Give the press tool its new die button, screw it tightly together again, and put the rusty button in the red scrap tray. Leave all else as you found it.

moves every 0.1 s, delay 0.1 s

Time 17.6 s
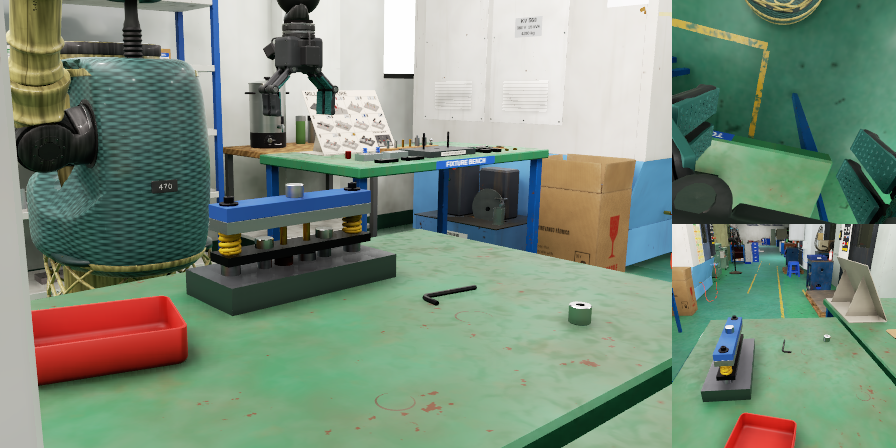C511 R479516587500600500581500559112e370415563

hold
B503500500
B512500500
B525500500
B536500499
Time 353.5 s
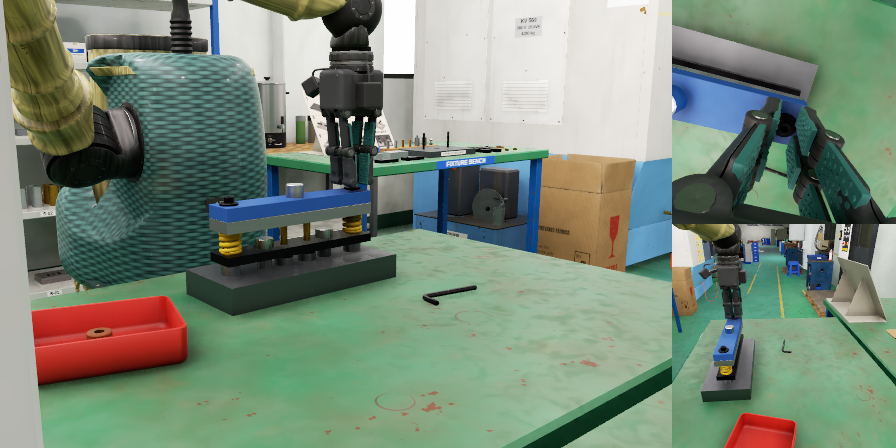C511 R503533498501600500573499569017e392450460

R500501500500445500500
R500501500500445500500e503525484
R500500501500446500500e504526484
R501501500500446500500e504525486
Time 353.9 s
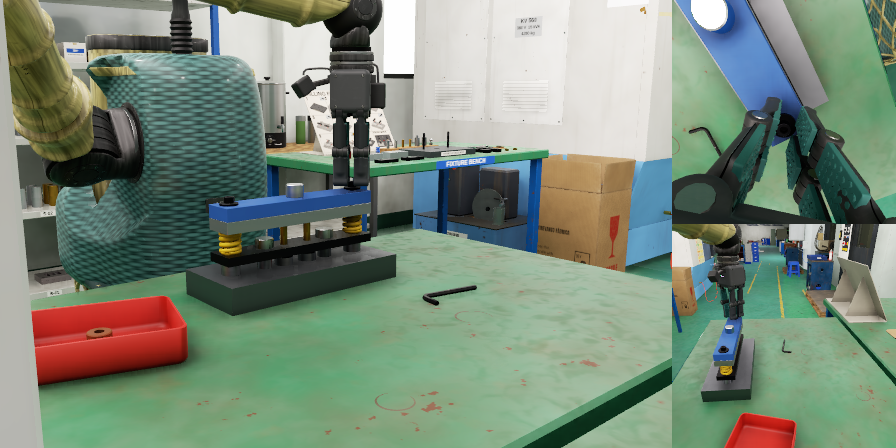C511 R503533499500600500500500600017e393461453

R500501500500445500500e504523488
R500500500500445500500e504523489
R500500500499446500500e505522490
R500501500499446500500
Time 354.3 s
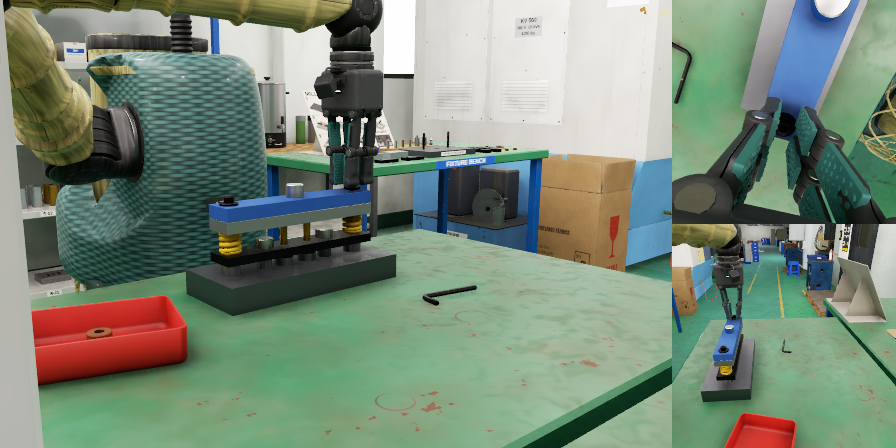C511 R503533498500600501427500568017e394471447

R500500501500445500500e505521492
R500500501500445500500e506523492
R501501500500446500500e506521493
R501500500500447500500e506520494
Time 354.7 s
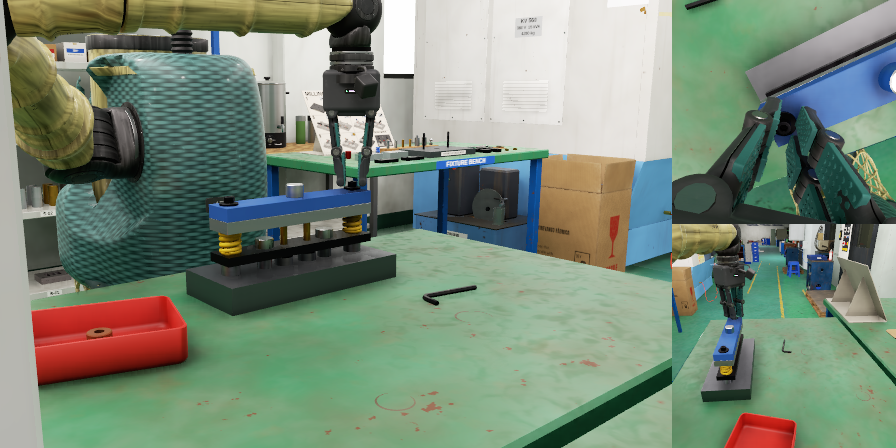C511 R503533498501600500400501493017e396481443

R500500501500448501500
R500501501500448501500e506519494
R500501500500448500500
R500502500500448500500e506520495
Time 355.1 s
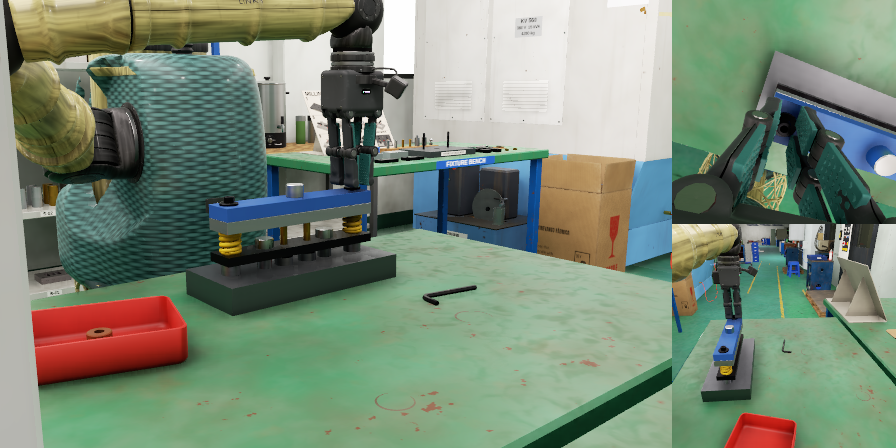C511 R503533498500600500434500425017e399489441

R500501500500451500500
R500501501500469500500
R500501501500493500483e501504499
R500500501500520500500
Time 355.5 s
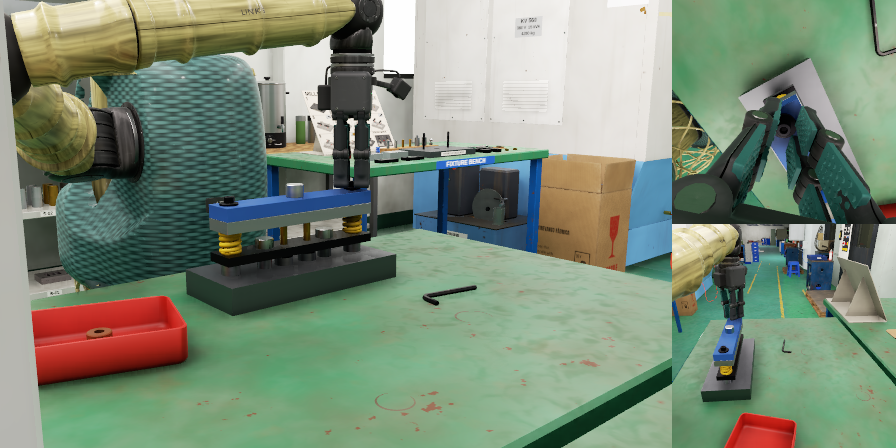C511 R503534498500600500493500400017e400495439

R501500500500541500500e497487503
R500499501499551500500e496484504
R500499501500553500500
R500499501500553500500e495482505
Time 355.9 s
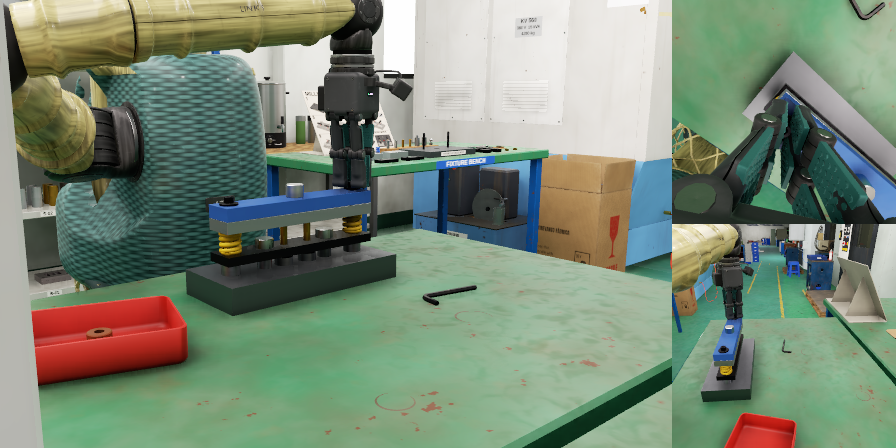C511 R503534498500600500447500415007e399491440

R500499501500553500500
R500499501500552500500e496481506
R500499501500552500500
R500499501500552500500e497480508
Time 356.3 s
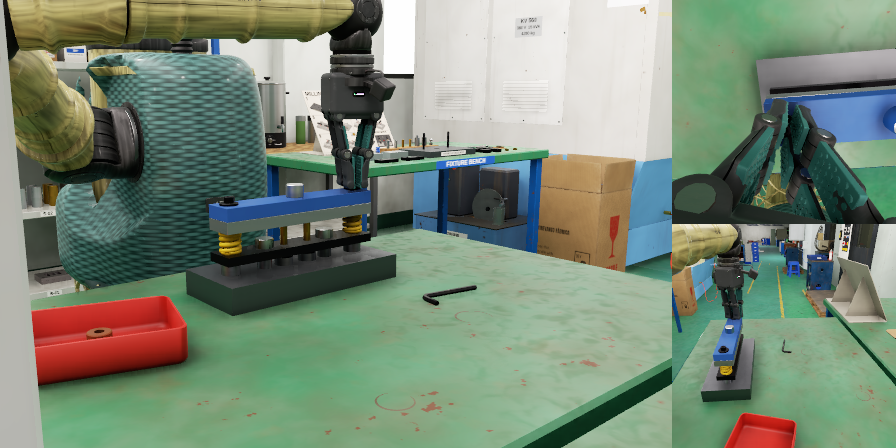C511 R503534498500600500403500478007e397483442

R500499501500553500500e495482507
R500499501500553500500
R500499501500554500500e496478510
R500499501500555500500e497479510
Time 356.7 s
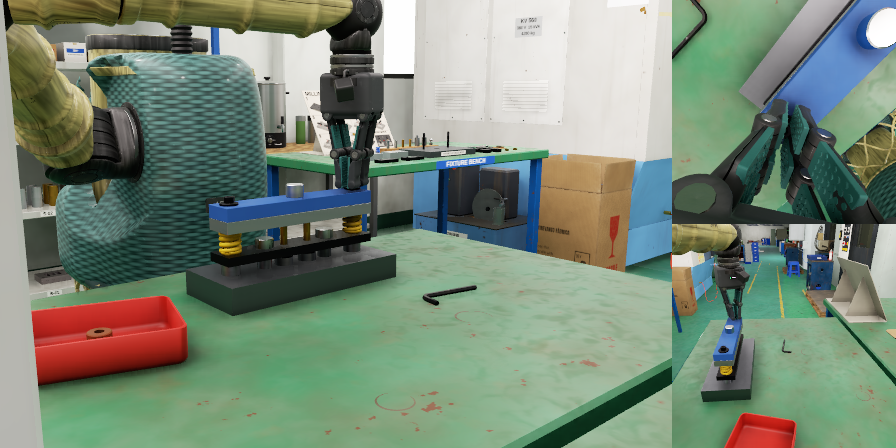C511 R503534498500600500415500553006e395474446

R500499501500555500500e497478511
R500499501500555500500
R500499501500555500500e497476513
R500499501500555500500
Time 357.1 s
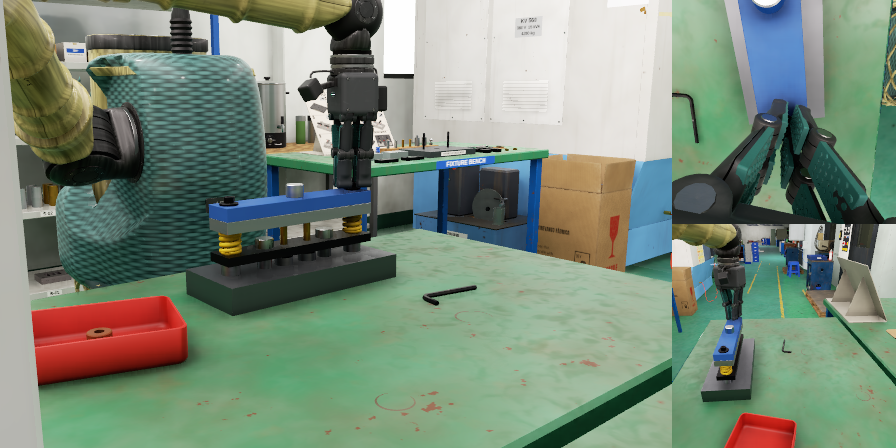C511 R503534498500600500481500598006e393464451

R500498501500555500500e497476515
R500498501500555500500
R500498501500554500500e498474518
R500498501500555500500e499474519
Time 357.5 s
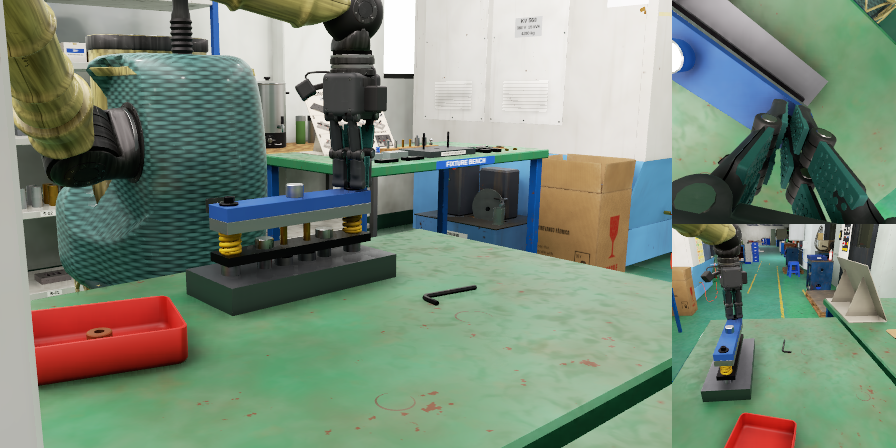C511 R503534498500600500559500581006e393453458

R500498501500555500500
R500498501500555500500e500471524
R500498501500555500500e501473525
R500498501500555500500e502471528
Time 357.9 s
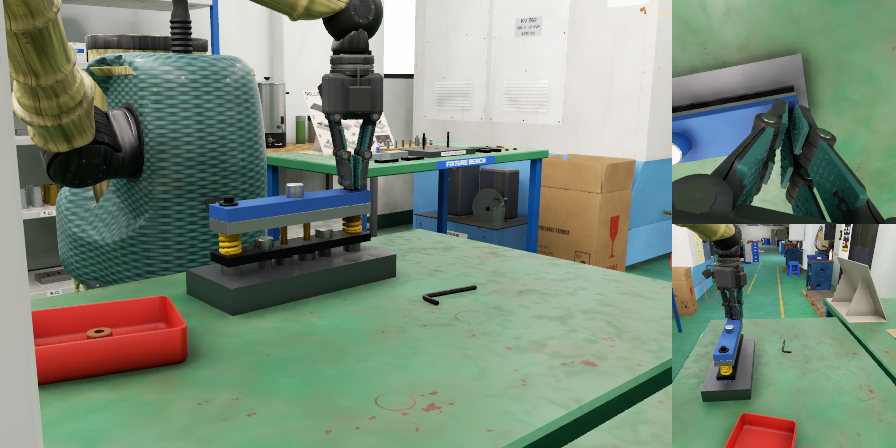C511 R503534498500600500599500512006e393442467

R500498501500555500500e503470531
R500497501500542500500
R500497501500520500500
R500497501500505500500
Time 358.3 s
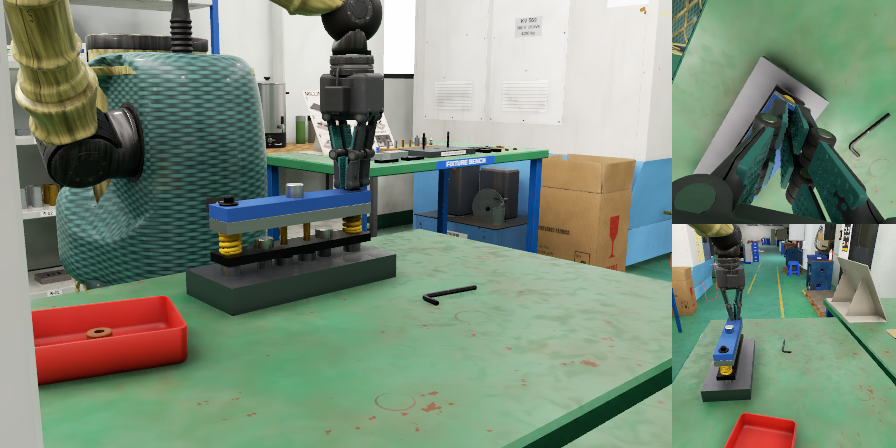C511 R503535498500600500580500441006e394430478

hold
hold
R500497501500498500510
R500497501500494500500e498504495
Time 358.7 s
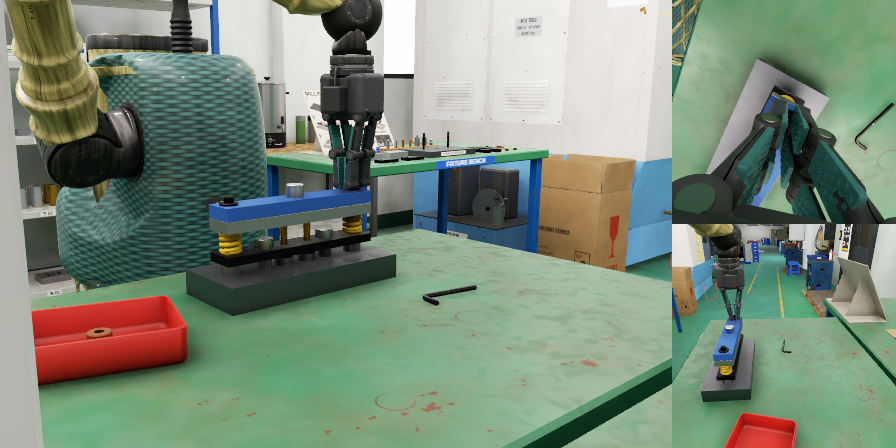C511 R503535498500600500578500437007e394430480

R500497500500475500500e497515483
R500500499500456501500e496525473
R500501499500447500500e497529470
R500500500500446500500e498529472
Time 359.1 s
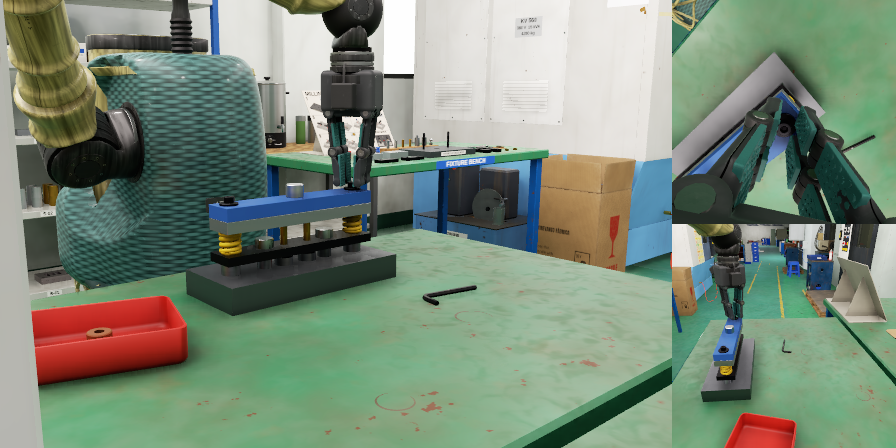C511 R503534498500600500597500477017e393435473

R500499501499445500500e499529474
R501501501499445500500
R500501500500446500500e501528478
R500500500500446501500e501529478
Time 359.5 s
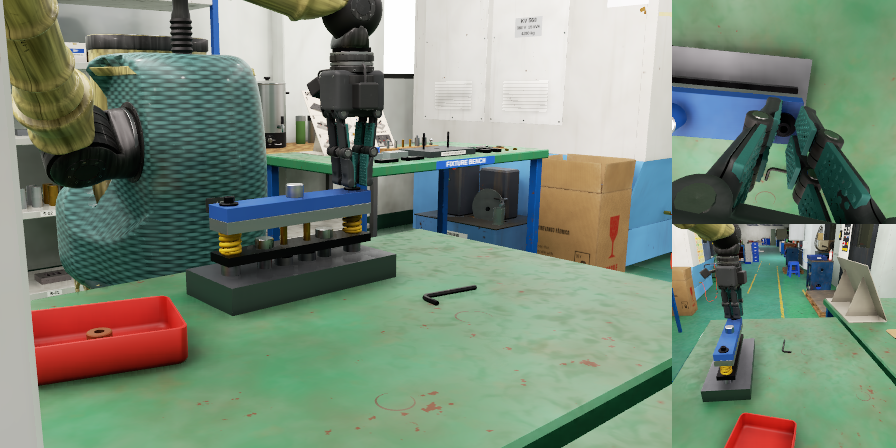C511 R503533498501600500583500556017e392447462

R500500500500445501500
R500501500500445500500e503527483
R500500501500446500500
R500501500500446500500e504525486
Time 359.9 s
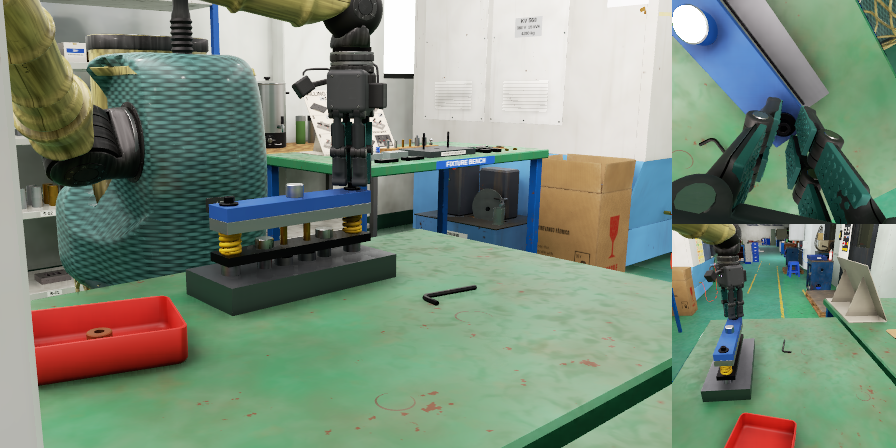C511 R503533498500600500516500599017e393459454

R501500500500445500500e504525486
R500501501500445500500e505526487
R500501501500446500500
R500501501500446501500e505522490
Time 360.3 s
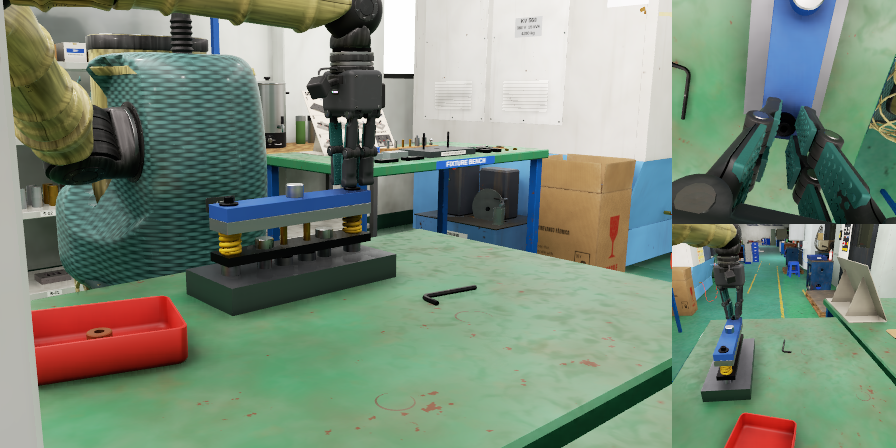C511 R503534498500600500439500579017e394469448

R501500500499445500500e506522491
R501501500500445500500e505522491
R500500500500446500500e505521492
R500500501500448500500
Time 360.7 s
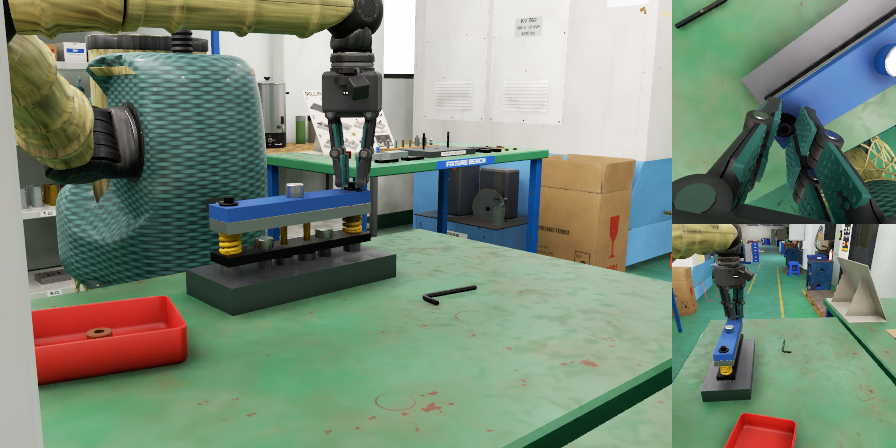C511 R503534498500600500400500510017e396479444

R500500501500448500500e505519494
R500500500499448500500e505520494
R500501500500448500500e505520494
R500501501500448500500e505518495
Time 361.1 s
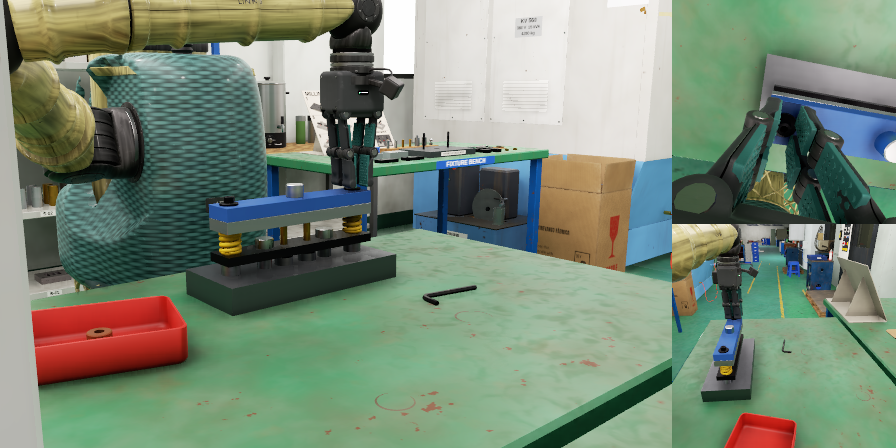C511 R503533498500600500422500437017e398487441

R500501500500448500500e506518496
R500502500500448501500e506518496
R500501500500462500500
R501501501500483500483
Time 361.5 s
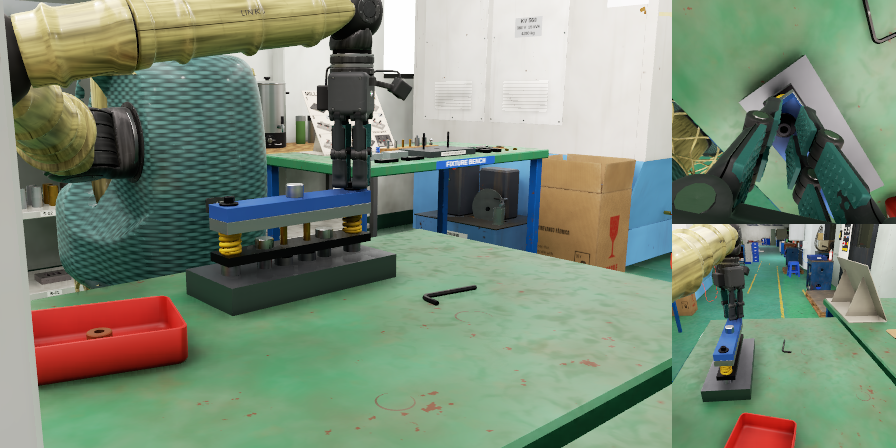C511 R503534498500600500487500401017e400495439

hold
R500500501500502500500
R500500501500503500500
hold
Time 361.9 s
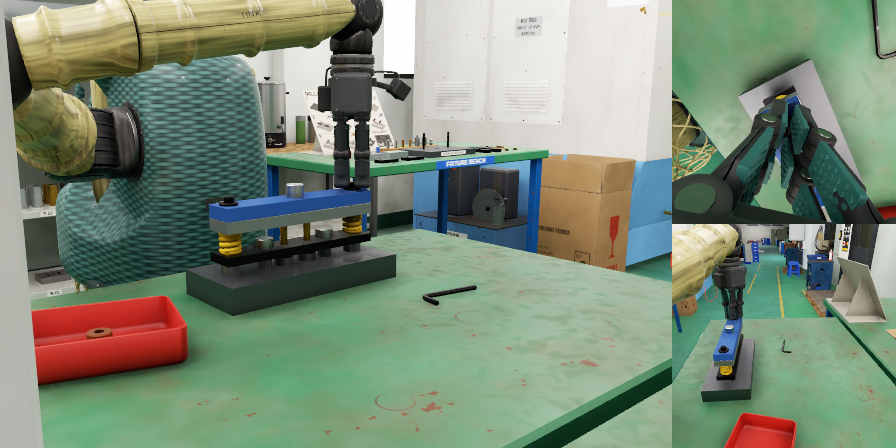C511 R503534498500600500493500400007e400496439

hold
R500500501500522500500e498495501
R500500501500543500500e497488503
R500500501500551500500e496484504
